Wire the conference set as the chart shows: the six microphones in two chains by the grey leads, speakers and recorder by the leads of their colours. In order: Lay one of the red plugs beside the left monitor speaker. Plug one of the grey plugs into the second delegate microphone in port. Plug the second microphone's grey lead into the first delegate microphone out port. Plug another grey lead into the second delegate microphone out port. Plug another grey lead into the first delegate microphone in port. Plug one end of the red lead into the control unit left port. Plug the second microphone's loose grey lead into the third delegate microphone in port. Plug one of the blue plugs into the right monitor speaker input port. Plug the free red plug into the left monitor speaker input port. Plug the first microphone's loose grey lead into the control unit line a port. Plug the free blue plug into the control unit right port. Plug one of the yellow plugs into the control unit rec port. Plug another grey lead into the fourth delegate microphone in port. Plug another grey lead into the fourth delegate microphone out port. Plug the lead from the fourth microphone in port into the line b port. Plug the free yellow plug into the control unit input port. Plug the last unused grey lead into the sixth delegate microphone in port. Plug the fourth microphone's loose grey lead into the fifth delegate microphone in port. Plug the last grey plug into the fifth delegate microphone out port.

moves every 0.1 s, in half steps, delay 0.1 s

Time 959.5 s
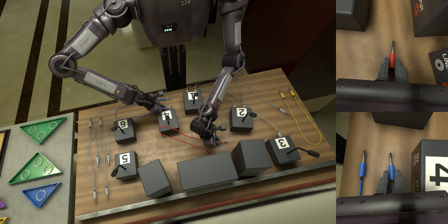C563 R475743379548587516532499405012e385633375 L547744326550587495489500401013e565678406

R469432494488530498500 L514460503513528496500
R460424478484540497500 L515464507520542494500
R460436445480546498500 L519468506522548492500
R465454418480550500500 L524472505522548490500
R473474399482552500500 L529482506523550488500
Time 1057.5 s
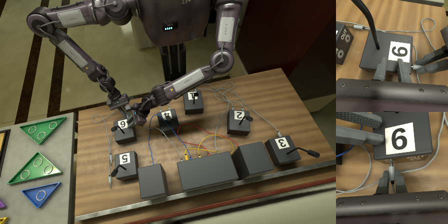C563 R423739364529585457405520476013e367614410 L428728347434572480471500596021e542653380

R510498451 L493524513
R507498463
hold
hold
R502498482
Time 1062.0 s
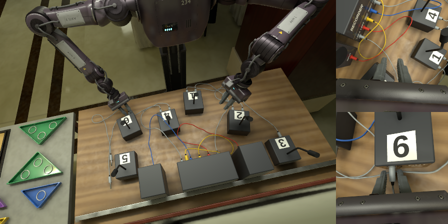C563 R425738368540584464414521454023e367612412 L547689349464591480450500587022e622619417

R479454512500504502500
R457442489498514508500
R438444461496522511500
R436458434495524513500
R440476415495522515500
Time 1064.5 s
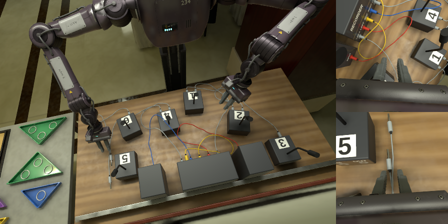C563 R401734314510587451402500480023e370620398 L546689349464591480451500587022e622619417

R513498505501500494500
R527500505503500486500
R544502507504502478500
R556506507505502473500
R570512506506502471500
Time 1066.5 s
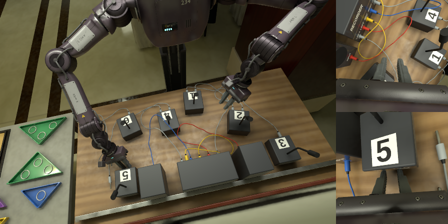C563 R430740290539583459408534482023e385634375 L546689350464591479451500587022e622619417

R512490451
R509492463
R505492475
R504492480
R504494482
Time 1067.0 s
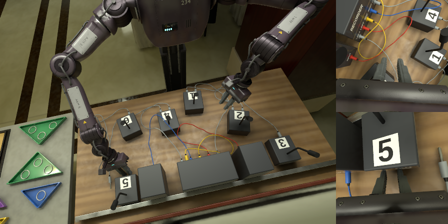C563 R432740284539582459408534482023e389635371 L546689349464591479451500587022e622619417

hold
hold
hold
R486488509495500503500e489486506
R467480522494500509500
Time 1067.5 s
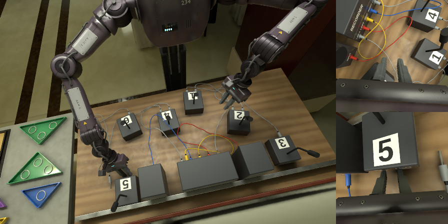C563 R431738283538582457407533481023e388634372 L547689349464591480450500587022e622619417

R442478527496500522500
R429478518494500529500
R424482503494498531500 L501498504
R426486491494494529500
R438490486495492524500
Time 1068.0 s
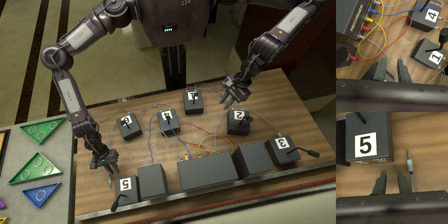C563 R412734285518586453403508478023e382628377 L546689349464591479450500587022e622619417

R454494487495492517500
R475496493496494509500
hold
hold
hold
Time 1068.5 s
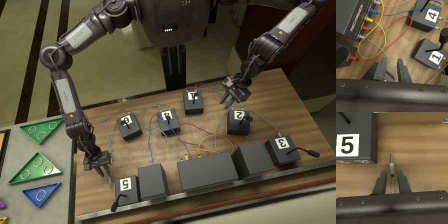C563 R406733283513586452403500474023e382628377 L546689349464591480451500587022e622619417

hold
hold
R503512496
R504526491
R507540487
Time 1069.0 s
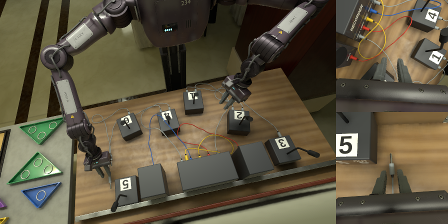C563 R406736282513587452403500474023e384630375 L546689349464591479451500587022e622619417

R507544487500502500494e535526468
R504534493
R503518496
R502508502
R500500502
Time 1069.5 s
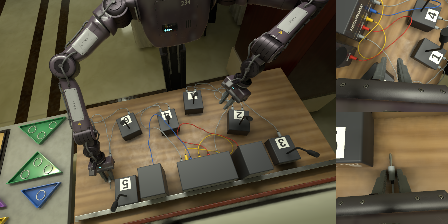C563 R407745280513587452403500475017e389634371 L546689349464591480451500587022e622619417

hold
R502500502500500500483
hold
R502500502
hold
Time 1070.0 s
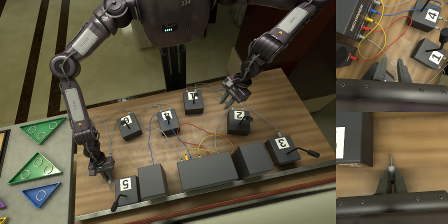C563 R407745280513586451403500475013e389634371 L546689349464591480451500587022e622619417

hold
hold
R500480510
R500458520502500498500
R506442534502502492500
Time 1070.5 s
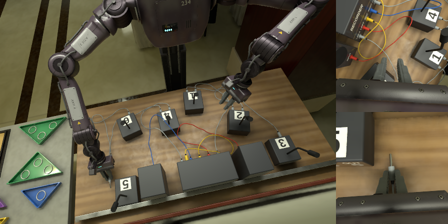C563 R407741281513587452403501475013e386631373 L546689349464591480451500587022e622619417

R515440546503502486500
R531448551504502480500
R549464551507502477500
R563486543507504475500
R573504531505504475500
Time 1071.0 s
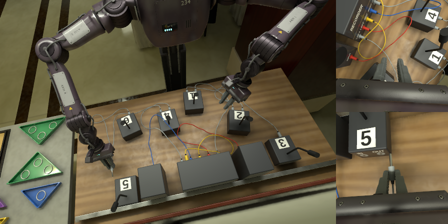C563 R416730294527585455404519478013e377626383 L546689349464591479450500587022e622619417

R575522521504504478500
R571532512504502482500e522520474
R558534507502502488500
R544528503501502494500
R524518503
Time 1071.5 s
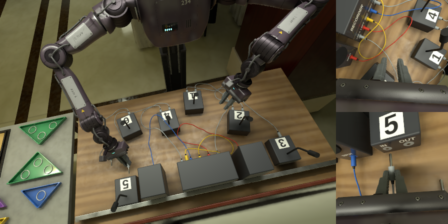C563 R433738297538582457408533482013e381631379 L547689349464591480451500587022e622619417

R508504502498500498500
hold
hold
hold
hold
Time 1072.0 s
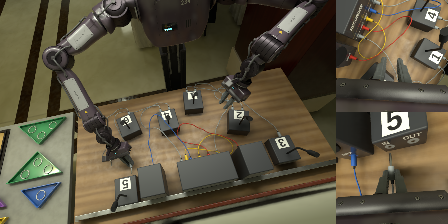C563 R434739297539581457408534482013e382631379 L546689349464591480451500587022e622619417

R502496492
R504496482
R505498476500500502500
R507498477
R507496473
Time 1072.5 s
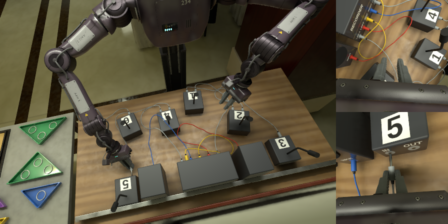C563 R435739292538582457408534482013e384633376 L547689349464591480451500587022e622619417

R506496469
R507496467
R509498465
R509498465
R508498471
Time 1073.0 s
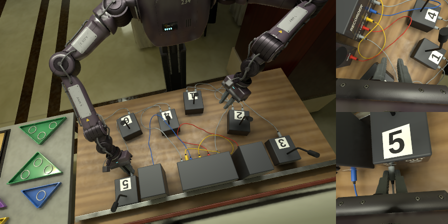C563 R436739285538582458408534482013e389635371 L546689350464591479451500587022e622619417

R507496477
hold
hold
R502496490496502499510
R502496500
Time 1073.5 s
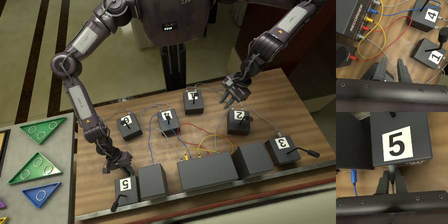C563 R436739285538582458408534482013e389635371 L547689350464591479451500587022e622619416

R502496502
hold
hold
R499494506
R489474512e489482504
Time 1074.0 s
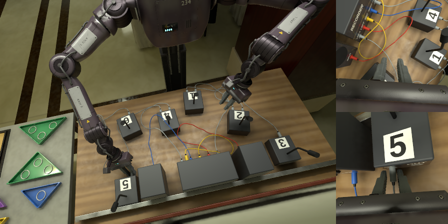C563 R437738285538582457408534482023e388634372 L547689349464591480450500587022e622619417

R476454520
R447454532498498508500
R422464546497498516500
R410478553496498522500
R410496562495498527500
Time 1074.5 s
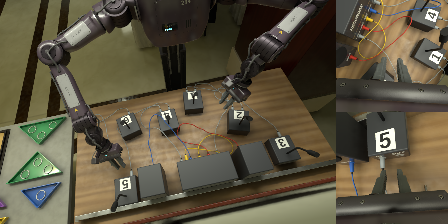C563 R420729295530584455405523480023e377625384 L546689349464591480451500587022e622619417

R419508570494498529500
R428516575495498527500
R444516566496498522500
R463514554497498516500
R482508531
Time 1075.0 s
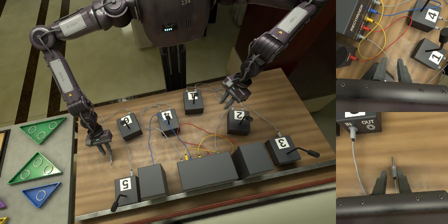C563 R402733312512587452403501478023e371620397 L546689349464591480451500587022e622619417

hold
hold
hold
R502498502
R502506498498500502500
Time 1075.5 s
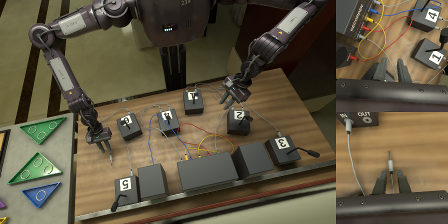C563 R402733313511587452403500477023e370620397 L546689349464591480451500587022e622619417

R506518491
R509532484500498500500
R510544480
R507542483500498500494
R506528491e516516471
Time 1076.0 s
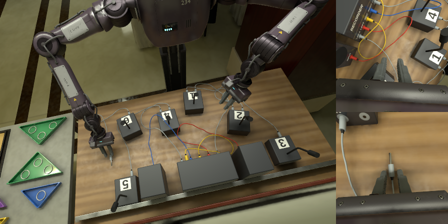C563 R404742308512587452403500476023e374626390 L547689349464591480450500587022e622619417

R502516500
hold
hold
R500498502500500500483
hold
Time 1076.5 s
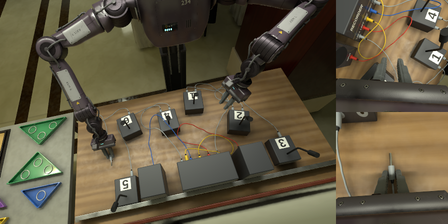C563 R404745308512587451403500476013e375626388 L547689349464591479450500587022e622619417

hold
hold
hold
hold
R509480498
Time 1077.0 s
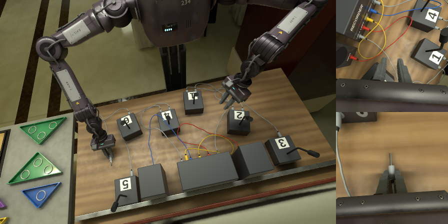C563 R404745308512587451403500476012e375626388 L546689349464591480451500587022e622619417

R518462493501502496500
R534460482502502492500
R552468474503502486500
R560482463503504486500
R558496456502506488500
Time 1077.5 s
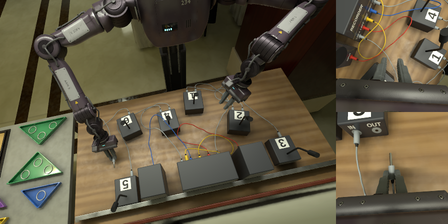C563 R414737302518586453403509478012e376626386 L546689349464591479450500587022e622619417

R547506458502504490500
R531510467501502494500
R514506482
hold
R502496502
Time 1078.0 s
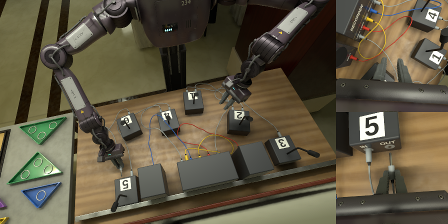C563 R421739294521586453403514480012e381629379 L546689349464591480451500587022e622619417

hold
hold
hold
R502498492
R504498482500502500500
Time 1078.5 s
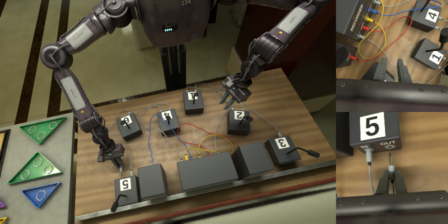C563 R421739293521586453403514480012e381630379 L547689349464591480451500587022e622619417

R507498477
R507498477e519502477
R505496475
R506496471
R507498467
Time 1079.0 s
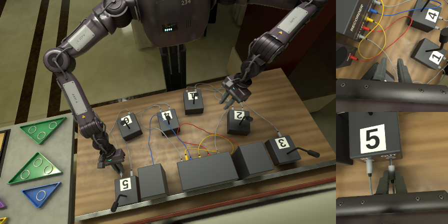C563 R423739286521586454403514481012e385631374 L547689349464591479451500587022e622619417

R507498463
R507496463
R507496463
R506496471
hold
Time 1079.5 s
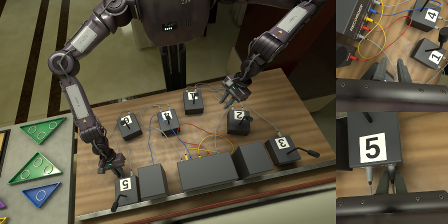C563 R423739283521587456403513481012e389632370 L547689350464591479451500587022e622619416

hold
R505496473
R506496469
R507494467
hold
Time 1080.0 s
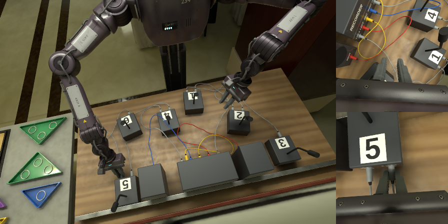C563 R423739283521588457403513480012e390632370 L547689350464591479451500587022e622619416

hold
R503494484
R499494504
R495494536
R491492567
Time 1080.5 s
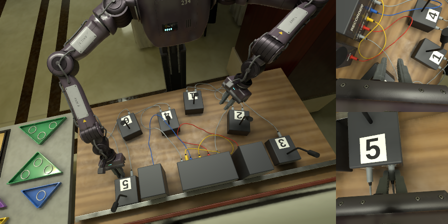C563 R424739284521586453403513481012e386632373 L547689348464591480450500587022e622619417

R483494594e456476548
R480494598500498500500
R484494591
R489494573
R498496530
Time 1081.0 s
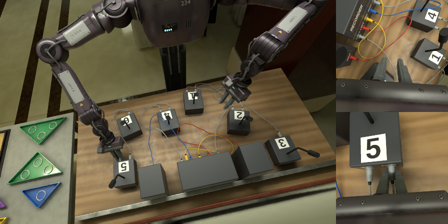C563 R419739307521586453403513482012e375626387 L546689350465591479451500587022e622619417

R504494491
R506492481
hold
hold
hold
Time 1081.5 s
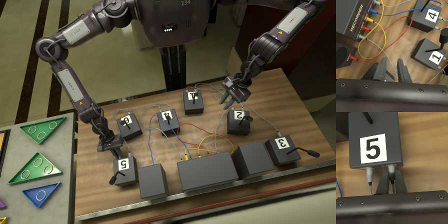C563 R418739306521586454403513481012e376626386 L546689349464591480451500587022e622619417

R504496499498500500510
R504496501
hold
hold
R501498504
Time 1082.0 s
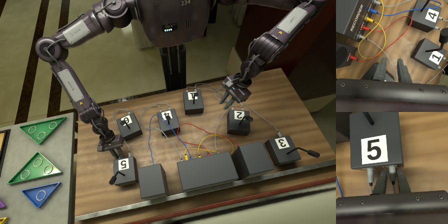C563 R419739305521586453403513481022e376626386 L547689349464591480450500587022e622619417

R499496506
R494476511
R487454516498498500500
R469434520498496500500
R453424521498492502540 L501498504500500500540
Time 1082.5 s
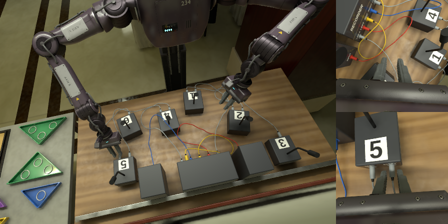C563 R415730308522585453403513480022e372622393 L546689349464591480451500587022e622619417

R439424518497490505540 L502498502500500500540
R432430515495488507540 L502500502500500500540
R427434510494486509540 L502500502500500500540
R427436508492486511540 L502500502500500500532
R437446508492488511537
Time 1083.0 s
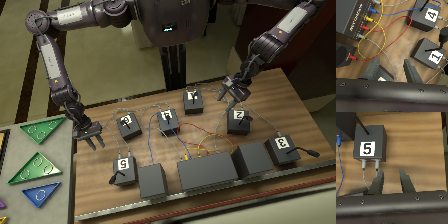C563 R396711312521584451405505468048e367613410 L547689349464591480451500587067e622619417

R454460507494490509500
R475478503497494505500
hold
hold
hold
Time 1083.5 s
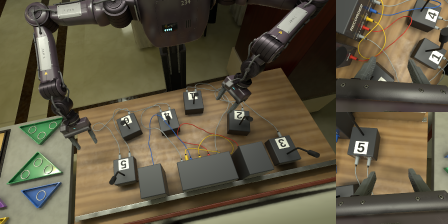C563 R390706312520584449407500463071e367612414 L547689349464591480451500587070e622619417

hold
hold
L502498502
hold
hold
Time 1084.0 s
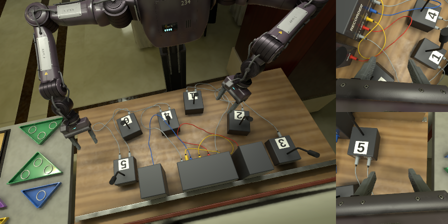C563 R390706312520584449407500463071e367612414 L546689349465591480451500587070e622619417

hold
hold
hold
hold
hold
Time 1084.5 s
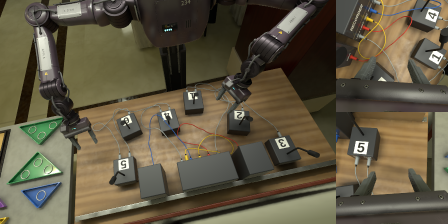C563 R390706312520584449407500463071e367612414 L546689349465591480451500587070e622619417

hold
hold
hold
hold
hold
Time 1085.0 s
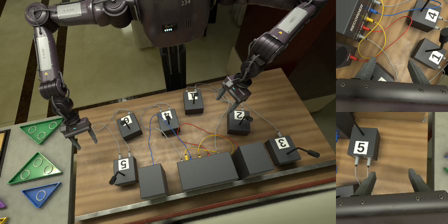C563 R390706312520584449407500463071e367612414 L546689349465591480451500587070e622619417

done
